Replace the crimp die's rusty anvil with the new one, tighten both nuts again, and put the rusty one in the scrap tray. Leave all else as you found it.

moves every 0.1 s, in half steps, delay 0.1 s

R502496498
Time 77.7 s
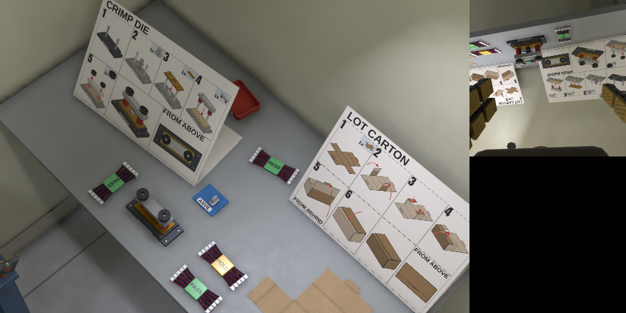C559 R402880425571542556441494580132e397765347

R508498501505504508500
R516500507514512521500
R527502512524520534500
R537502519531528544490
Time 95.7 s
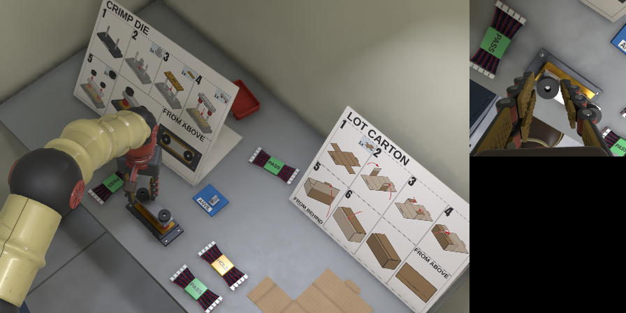C559 R472908468500600500597500477035e446769394

R502496498500616500500
R502496498500616500500
R500496498500616500500
R500496498500616500500
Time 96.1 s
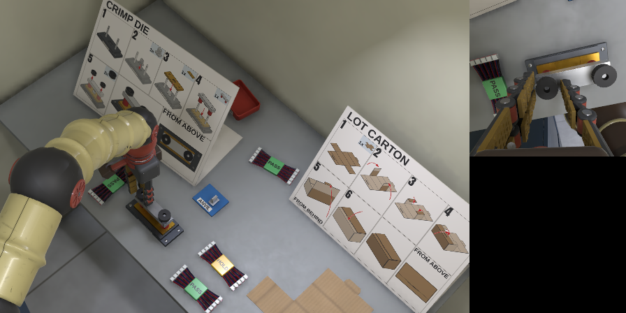C559 R473908468500600500548500412035e446769394

R500496498500616500500
R500496498500616500500
R500498498500616500500
R500498498500616498500
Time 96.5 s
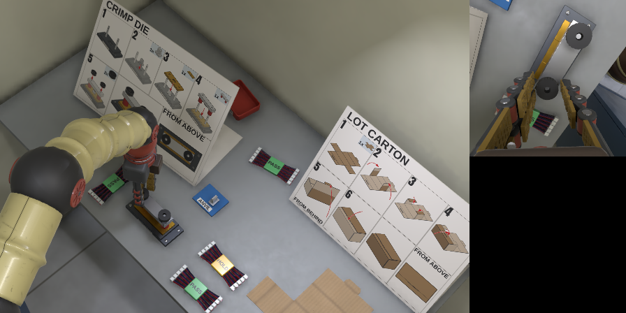C559 R472908468500600500467500406035e446768394

R500498496500616500500
R500496496500616500481
R500496496500616500500
R500496498500608500500
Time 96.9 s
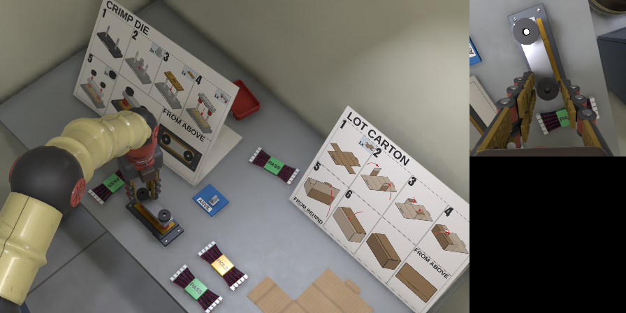C559 R473908468500600500408500461035e446768394

R500498498500570500500
hold
hold
hold
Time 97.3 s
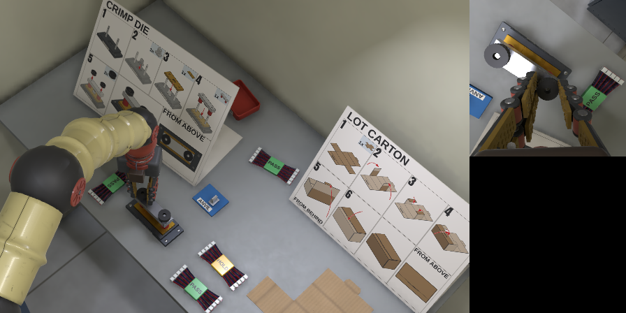C559 R472908468499600500401499512027e447768394

hold
hold
R502496498500454500500
R502496498500408500500
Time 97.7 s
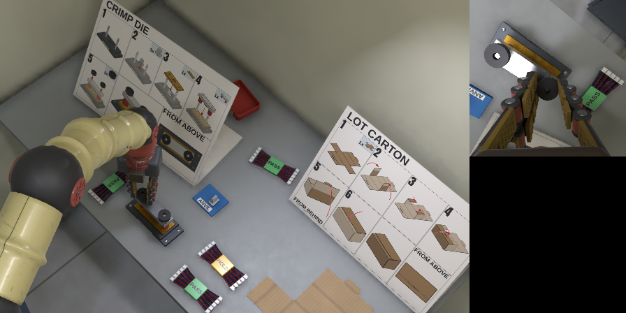C559 R472908468499600500401499512027e447768394

R500496498500386500500
R500496498500384500500
R500496498500384500500
R500496498500384500500
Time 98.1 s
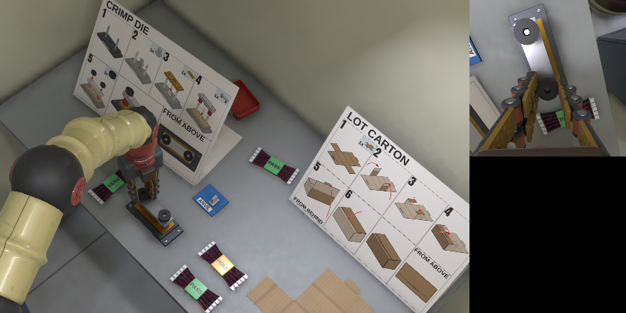C559 R473908468500600500418500443026e447768395

R500496498502384500500
R500496498502384502500
R498496498500384502500
R498496496500384500500
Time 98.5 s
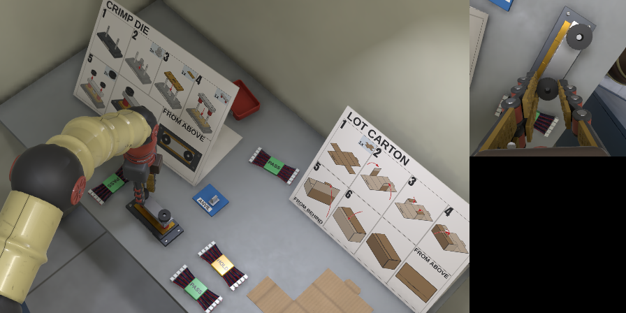C559 R473908468500600500488500401026e447768395

R498496496500384500500
R498496496500384502500
R498496496500384502500
R498496494500384502500
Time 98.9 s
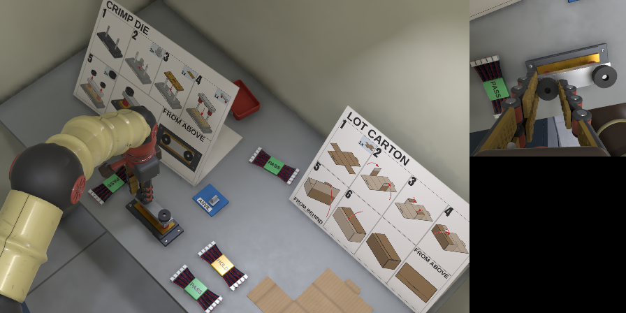C559 R473908468500600500565500424026e446767395

R498496494500384502500
R500496494500384502500
R500496494500384502500
R500496494498384502500
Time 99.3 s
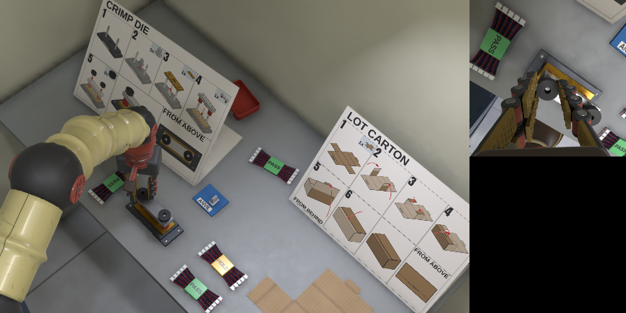C559 R472908469501600500600499498026e446767395

R500496494498384502500
R500496494498384502500
R502496494498384502500
R502496494498384502500
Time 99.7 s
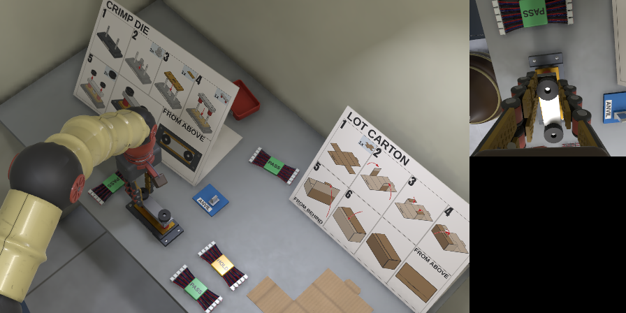C559 R472908469500600501569499573026e446767395

R502496494498384502500
R502496496498384500500
R502496496498384500500
R502496496498382500510
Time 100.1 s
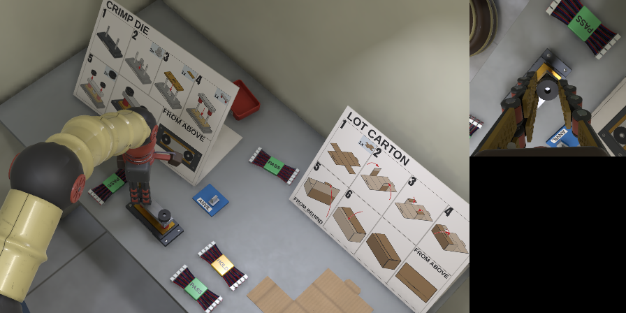C559 R472908468500600500492500600026e447767395

R502496496500382500508
R502496496500392500500
R502496498500432500500
R502496498500480500500
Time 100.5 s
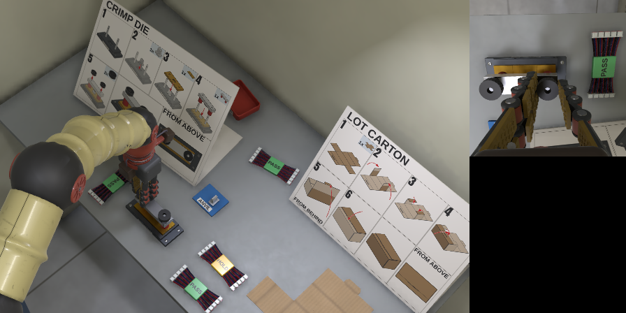C559 R472908468500600500422500562026e447767395

R502498498500542500500
R500498496500588498500
R500498498500612498500
R500496498500616500500
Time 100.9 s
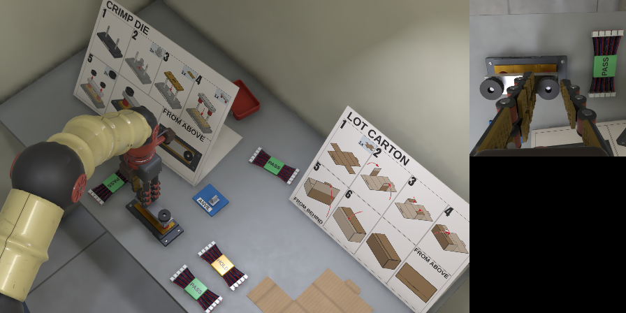C559 R473908468500600500435500576034e447767395

R500496498500616500500
R500496498500616500500
R500496498500616500500
R500498498500616500500
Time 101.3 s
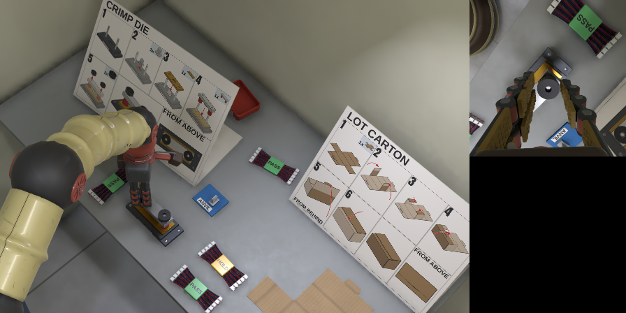C559 R472908468500600500513500599034e447766396

R500498498500616500500
R500496498500616500500
R500496498500616500500
R500496498500616500500
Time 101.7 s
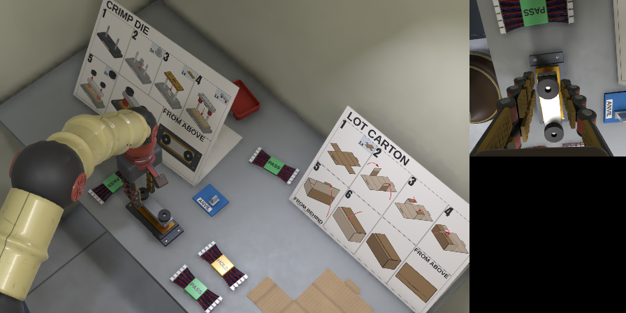C559 R472908468500600500582500557034e447766396

R500498498500616500500
R502496498500616500500
R500496496500616500500
R500496496500616500500
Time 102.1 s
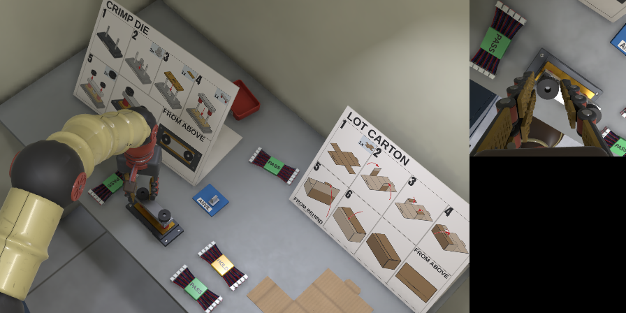C559 R472908468500600500597500477035e447766396

R500498498500616500500
R500498498500616500500
R500498498500616500500
R500496498500616500500
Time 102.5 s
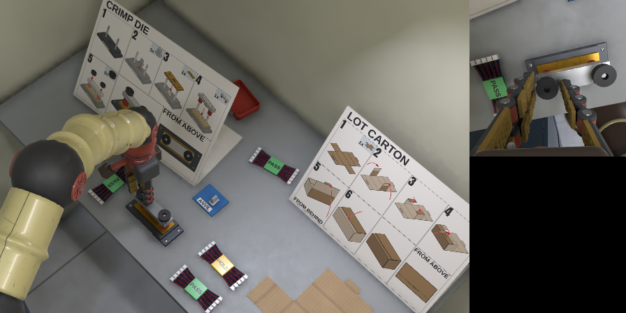C559 R472908468500600500548500412034e447766396

R500496498500616500500
R500496498500616500500
R500496498500616500500
R500496498500616500500
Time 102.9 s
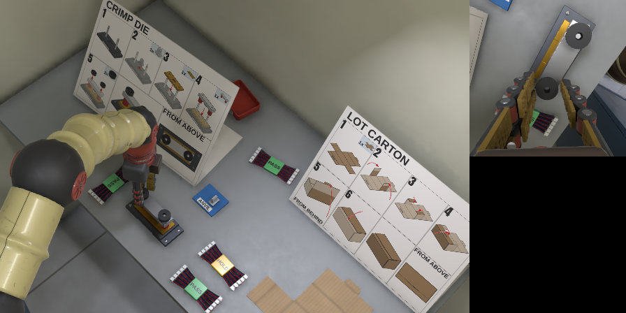C559 R472908468500600500467500406034e447766396

R500496498500616500500
R502496498500616498481
R502496498500616498500
R500498498500608500500
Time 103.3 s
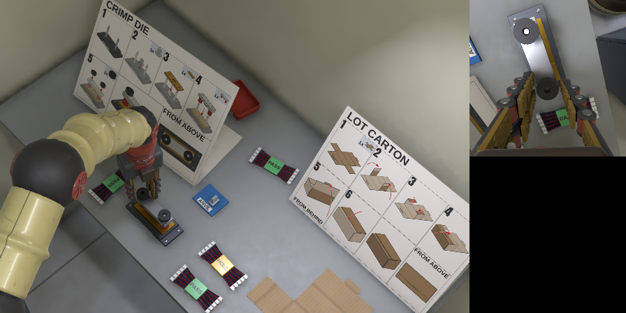C559 R473908468500600500408500461035e447766396

R500498498500570500500
R500496498
hold
hold
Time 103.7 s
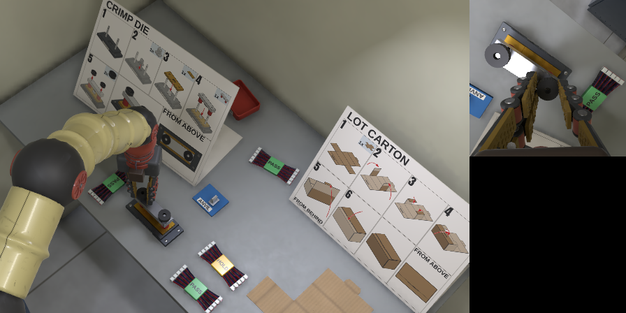C559 R472908468500600500401500512027e447766396

hold
hold
R502496498502454500500
R502496498502408500500
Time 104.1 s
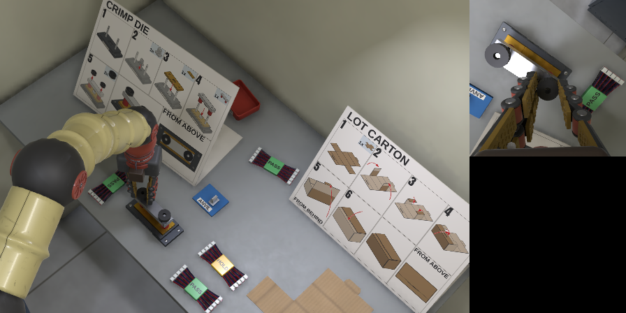C559 R472908468500600499401500512026e447766396

R500496498500386500500
R500496498500384500500
R500496498502384502500
R500496498500384502500
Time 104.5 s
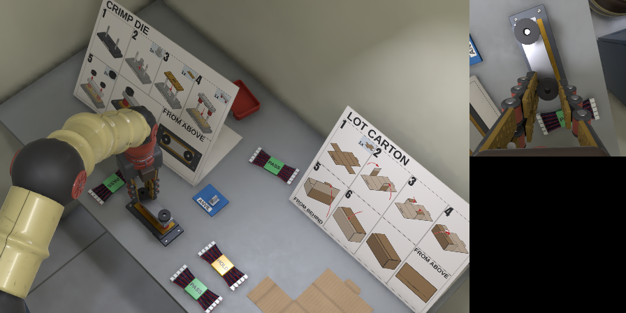C559 R473908468500600500418500443026e447766396

R500496498500384502500
R500496498500384502500
R498496498500384500500
R498496496500384500500
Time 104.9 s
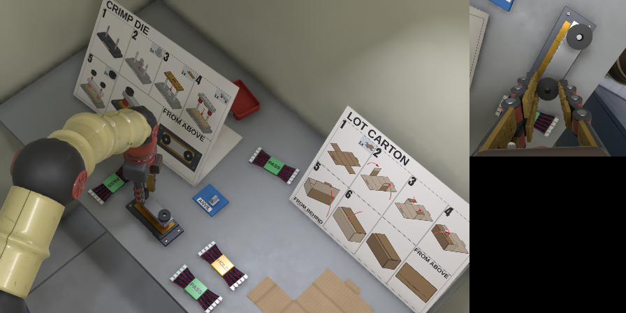C559 R473908468500600500488500401026e447766396

R498496496500384502500
R498496496500384502500
R498496496500384502500
R498496496500384502500
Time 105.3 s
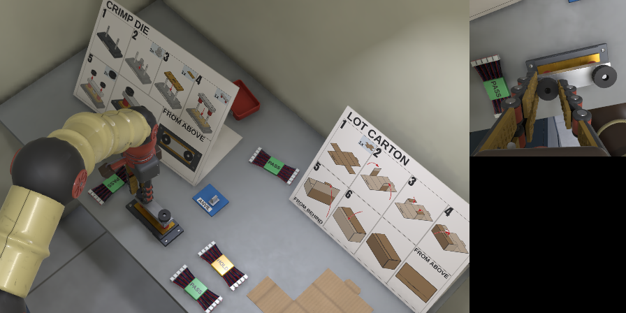C559 R473908468500600500565500424026e447765396

R500496494500384502500
R500496494500384502500
R500496494498384500500
R500496494498384500500
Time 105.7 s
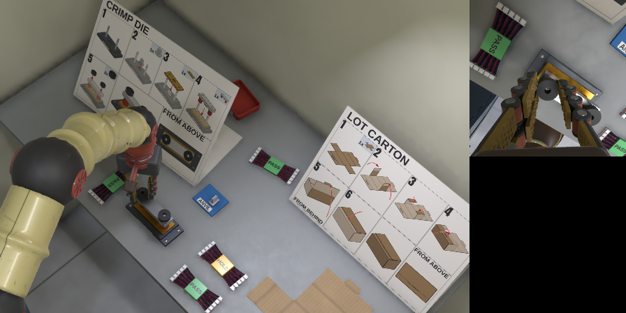C559 R472908469500600501600500498026e447765396

R500496494498384502500
R502496494498384502500
R502496494498384500500
R502496494498384500500
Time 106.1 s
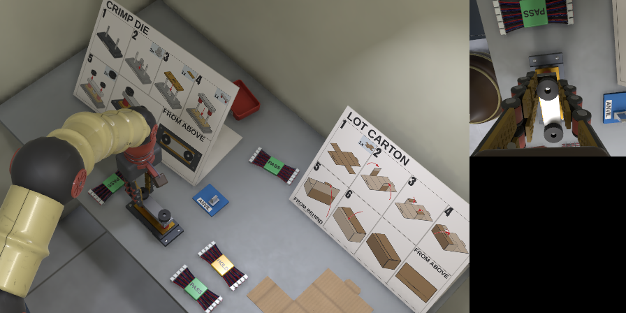C559 R472908468500600501568500573026e447765396

R502496496498384500500
R502496496500384500500
R502496496500384500500
R502496496500384500510
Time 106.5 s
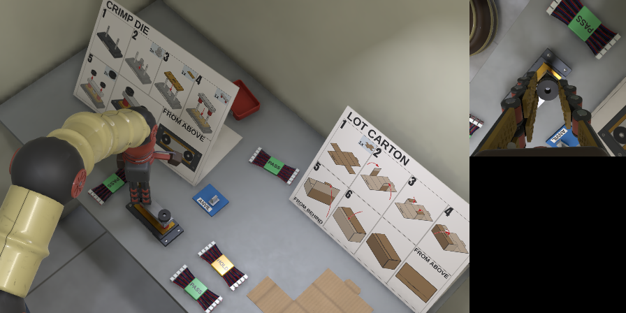C559 R472908468500600501492499600026e447765396

R502496496500384500508
R502496498500390500500
R502496498500430500500
R502496498500480500500
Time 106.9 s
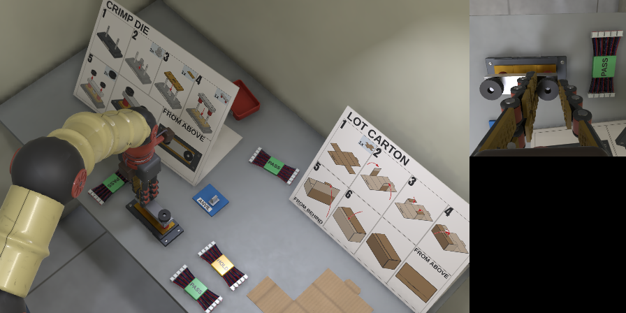C559 R472908468500600500422500562029e447765397

R500496496500542500500
R500498498500590500500
R500498498500612500500
R500498498500616500500
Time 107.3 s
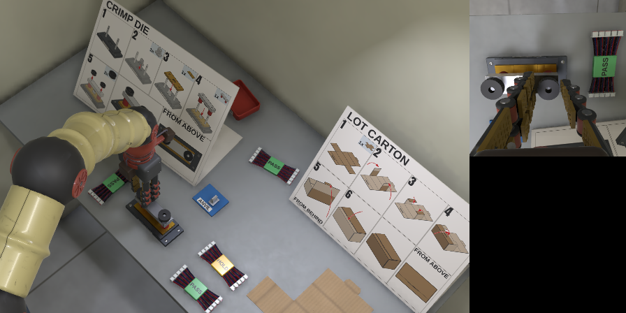C559 R472908468500600500435500576035e447765397

R500496498500616500500
R500496498500616500500
R500496498500616500500
R500498498498616500500
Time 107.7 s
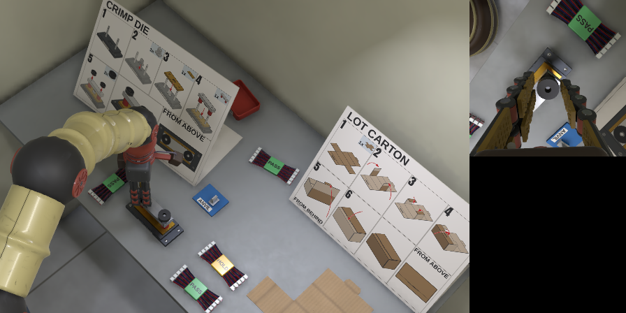C559 R472908468500600500513500599035e447765397

R500498496498616500500
R500498498500616500500
R500496498500616498500
R500496496500616500500
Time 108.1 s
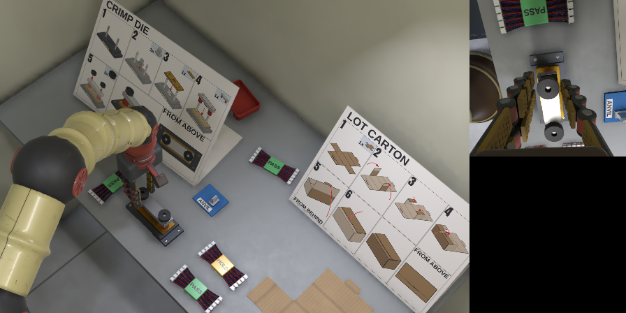C559 R472908468500600500582500557035e447765397

R500496496500616500500
R502498498500616500500
R500498498500616500500
R500498498500616500500
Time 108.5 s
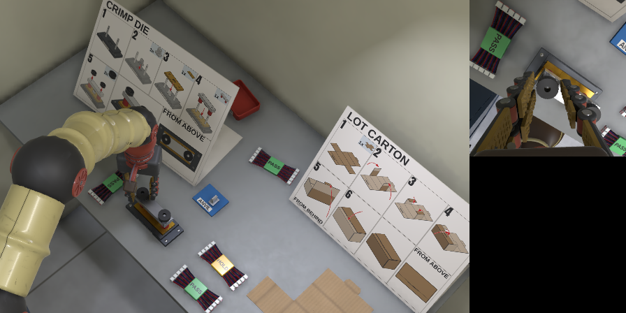C559 R472908468500600500597500477035e447765397

R500496498500616500500
R500496498500616500500
R500496498500616500500
R500496498500616500500
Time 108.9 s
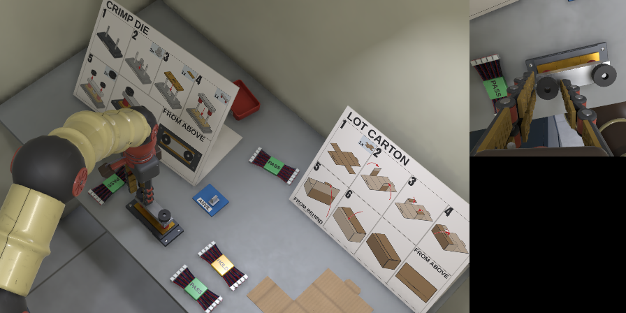C559 R472908468500600500548500412035e447765397

R500496498500616500500
R500496498500616500500
R500496498500616500500
R500496498500616500500
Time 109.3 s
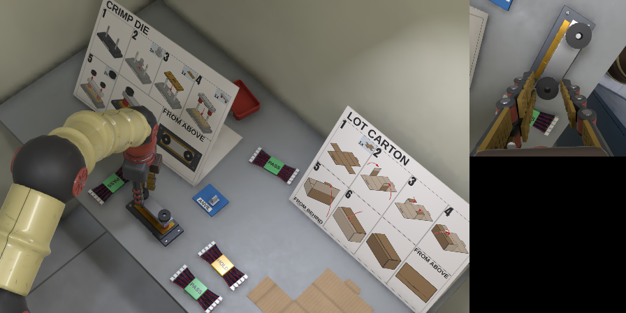C559 R472908468500600500467500406035e447765397

R500496498500616500500
R502496498500616498481
R502496498500616498500
R500498498500608500500
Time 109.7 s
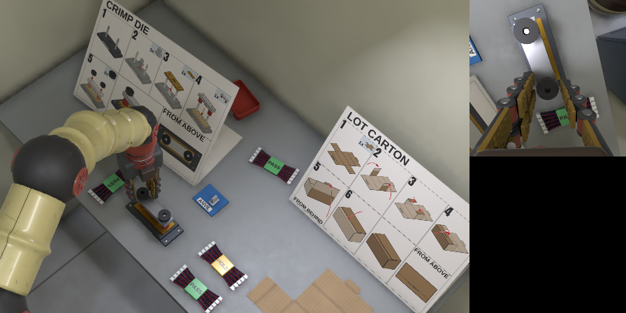C559 R473908468500600500408500462035e447765397

R500498498500570500500
Re493530483
R500496498
hold
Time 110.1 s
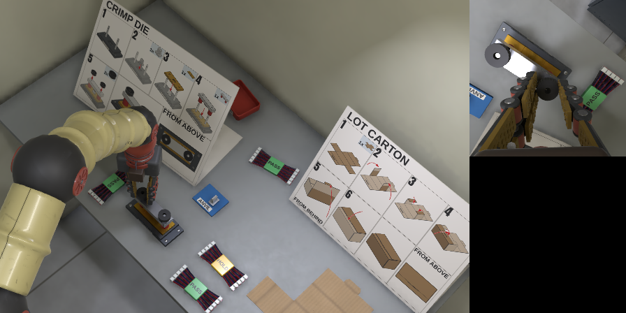C559 R472908468500600500401500512027e447765397

hold
hold
R502496498500454500500
R502494498502408500500
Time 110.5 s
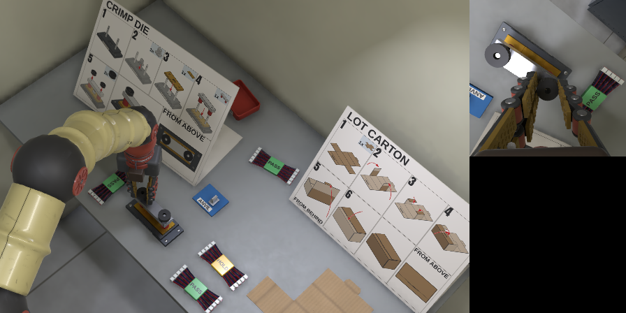C559 R472908468500600500401500512026e447765397

R502494498502388500500
R500496498500386500500
R500496498500386500500
R500496498500384502500
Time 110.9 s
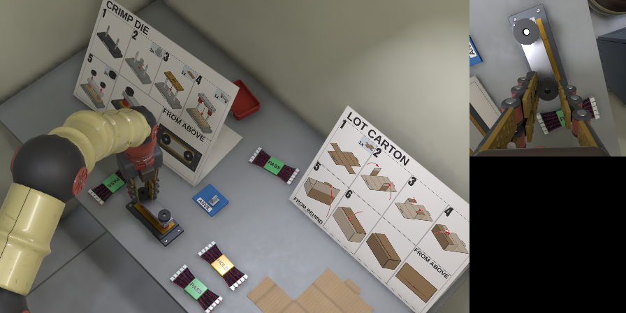C559 R472908468500600500418500443026e447765397

R500496498500384502500
R500496498500386502500
R500496498500386502500
R500496498500386502500
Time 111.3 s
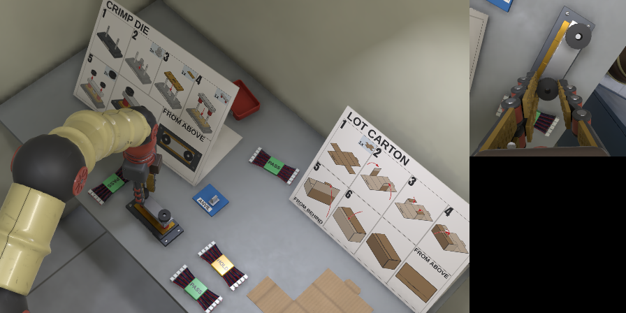C559 R473908468500600500486500401026e447764397

R498496498500384502500
R498496496500384502500
R498496496500386502500
R500496496500386502500
